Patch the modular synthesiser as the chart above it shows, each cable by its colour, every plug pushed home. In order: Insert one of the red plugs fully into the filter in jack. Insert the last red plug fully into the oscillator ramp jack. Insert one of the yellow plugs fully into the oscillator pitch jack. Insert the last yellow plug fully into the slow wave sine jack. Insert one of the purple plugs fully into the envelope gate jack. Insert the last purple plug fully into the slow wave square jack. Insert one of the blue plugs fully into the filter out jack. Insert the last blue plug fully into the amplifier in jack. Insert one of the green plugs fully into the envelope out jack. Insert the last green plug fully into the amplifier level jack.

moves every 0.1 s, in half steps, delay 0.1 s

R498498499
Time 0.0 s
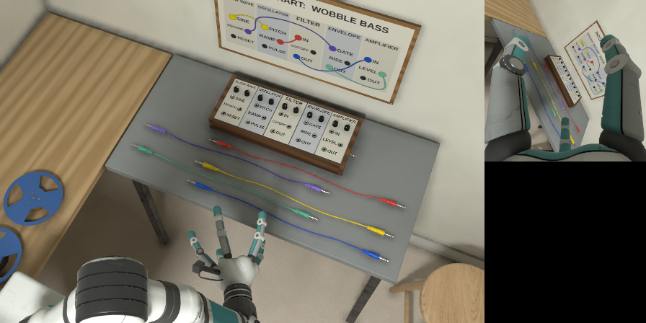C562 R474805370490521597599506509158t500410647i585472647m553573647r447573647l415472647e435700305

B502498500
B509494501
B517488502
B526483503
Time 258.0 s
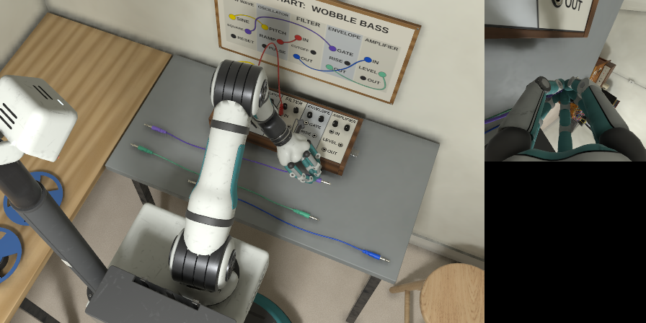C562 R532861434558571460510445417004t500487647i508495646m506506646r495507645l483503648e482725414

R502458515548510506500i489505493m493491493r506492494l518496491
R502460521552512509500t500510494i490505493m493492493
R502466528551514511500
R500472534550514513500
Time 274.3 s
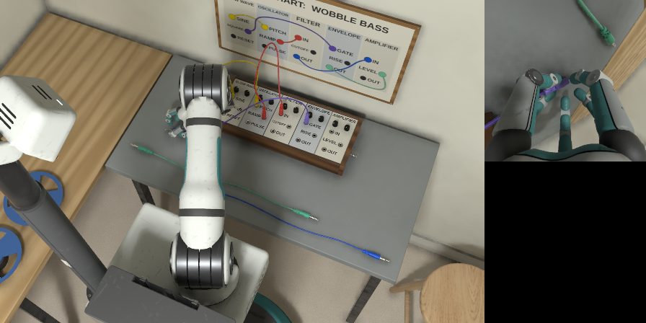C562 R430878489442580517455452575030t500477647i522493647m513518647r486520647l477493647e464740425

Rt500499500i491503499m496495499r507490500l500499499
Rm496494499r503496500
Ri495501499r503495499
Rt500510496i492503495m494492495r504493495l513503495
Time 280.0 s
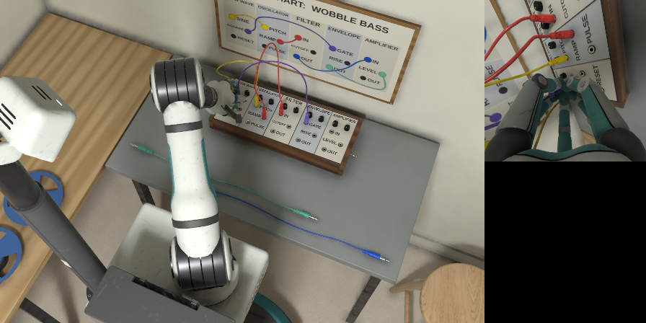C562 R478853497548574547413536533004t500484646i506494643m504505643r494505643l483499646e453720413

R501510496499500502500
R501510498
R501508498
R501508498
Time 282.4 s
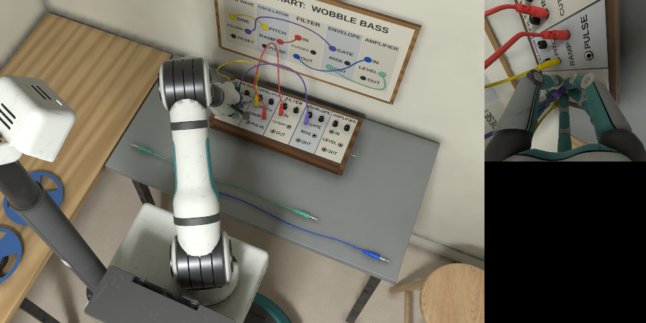C562 R479859498539582541408536516021t500477646i515492644m509512644r489512644l477496647e457722415

R504486501478478504500i503500501
R504488501478480504500i499501501m502502501
R504490499482484505500
R503496497491490503500
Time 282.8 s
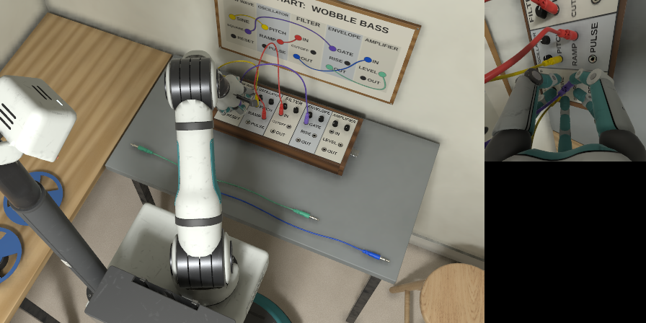C562 R479857498531590532406534495032t500475646i524492646m514518646r486519646l477493646e460721414

Rm500501500
R499498496
hold
R501498498
Rt500501500i498500499l501500500
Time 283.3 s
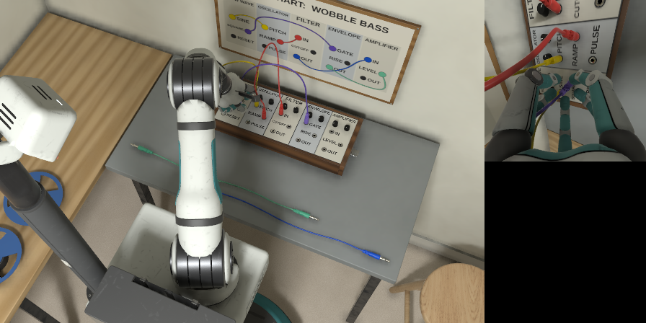C562 R479857498528591529406532490032t500475646i523493647m514519646r486519646l477493646e461721414

Rt500504500i495502499m498497500r502498500l504501500
Rt500505500i495502500r503497500l505501500
Rt500505500m497496500l505501500
Rt500505500i496501500m497496500r503497500l505502500
Rt500505500i495501500m497496500r502497500l505502500
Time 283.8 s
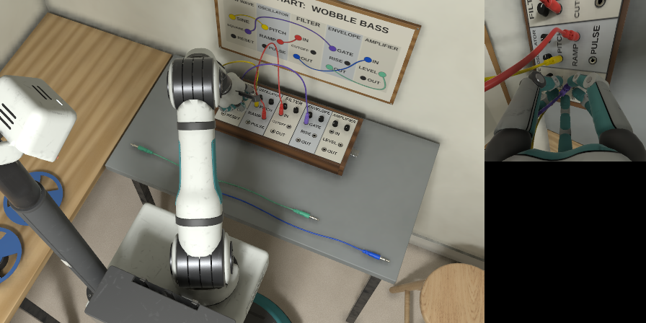C562 R479857498528591529406532490024t500481646i518494647m512516646r488517646l482494647e461721414

Rt500505500i495501500m497496500r502497500l505502500
Rt500505500i495502500m497496500r502496500l505502500
Rt500505500i495502500m497496500r502496500l505502500
Rt500505500i495502500r503496500l505502500
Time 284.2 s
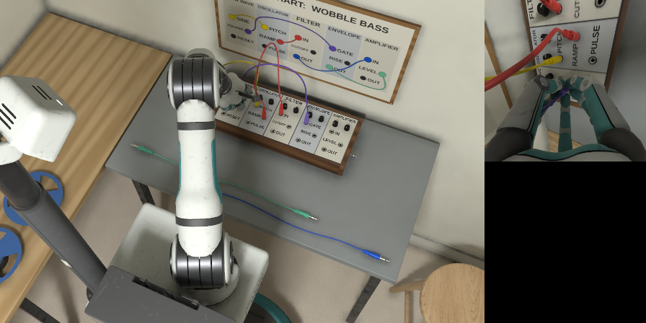C562 R479857498528591529406532490014t500487647i513496647m509512647r490513646l487496647e461721414

Rt500500499i499500499m500500499r503496500l501500499
Rt500499499r503496500
Rr503496500
Rt500513493i482506489m489485490r509487490l518506489
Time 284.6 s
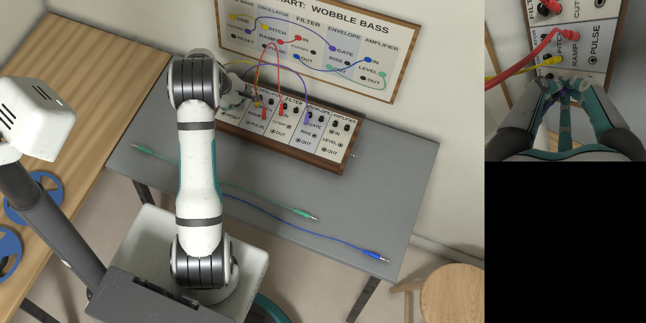C562 R479857498528591529406532490011t500487647i513496647m509513647r493510647l487496647e461721414

Rt500526483i466511472m479471474r519474473l534511472
Rt500529479i461513465m477468467r522470465l539513465
Rt500529477i461513463m477468465r523469463l539513462
R502498499t500532473i459513457m475465458r524468459l542514456
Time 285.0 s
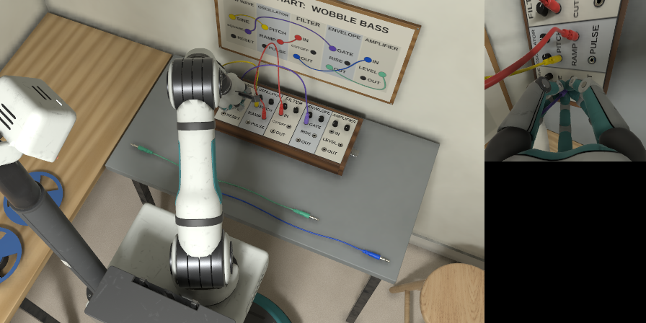C562 R479857498528592529406532489005t500490646i509497645m506510645r495507645l490497646e461721414

R504502501t500534470i458514452m475463453r526465452l545514448
R503508503499500498500t500535468i457515449m474462450r526465449l546515445
R505514504496500499500
R505522504494500498500m475462450
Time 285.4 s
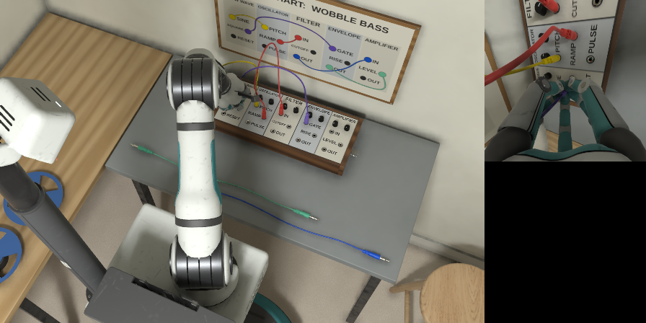C562 R479857497528592527406532489004t500490645i508496645m506510645r494507645l490497646e461721414

R507530504494500498500t500535467i457515447m474462449
R506536502494500498500
R506540502
R506530500
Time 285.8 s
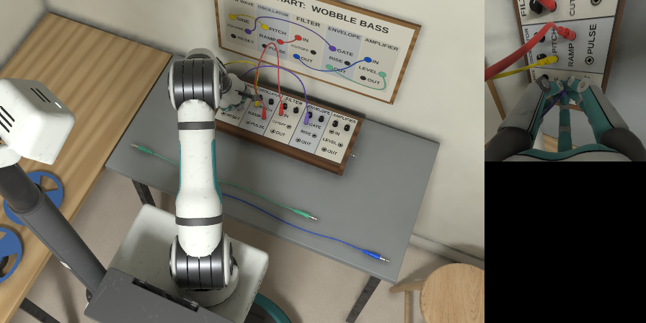C562 R479860498527594523406530487004t500489646i508495645m505509644r494506645l490496646e461724416

R506532500
hold
hold
R506526500
R506520500
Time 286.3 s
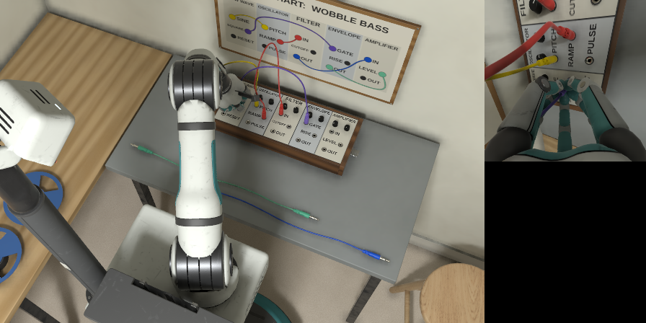C562 R479860498527593523406531488004t500489646i508495645m505508644r494506645l490496646e461725417

R506518500
R506516500
hold
hold
R502508499t500525482i469512472m482474474r519475473l533512471
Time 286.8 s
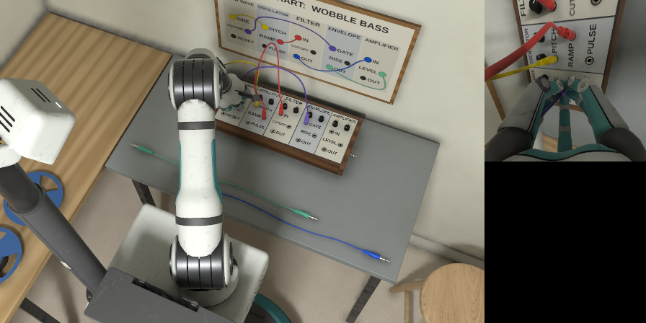C562 R479860498527594523406531487004t500489646i508495645m505509644r494506645l490496646e461724416

R501502496500500500500t500505498i494502497m496495497r504495497l507502497
R501500496t500499500i500499500m501500500r500501500l500499500
R501500496501500498500i500500499m501501500
R499498496t500500499i500500499r500500499l500500499
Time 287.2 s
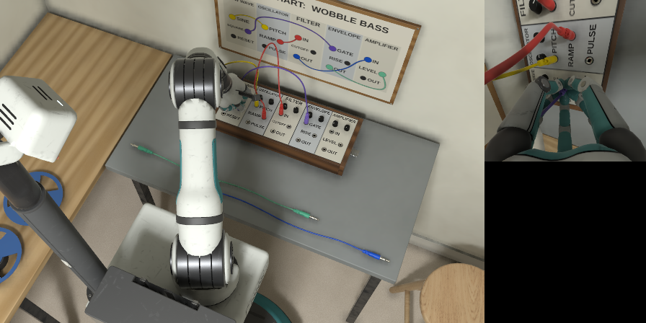C562 R479860498527594522405530487007t500487647i510494646m505509645r493508646l488495648e461724416

R499496496t500500499i500500499m501502500r500500499l500500499
R498486493t500497499i503500499m503504500r498502499l497500499
R493474489t500492499i509499500m506507501r495508500l492498498
R486462485t500487499i512498501m508510502r493512501l487497498
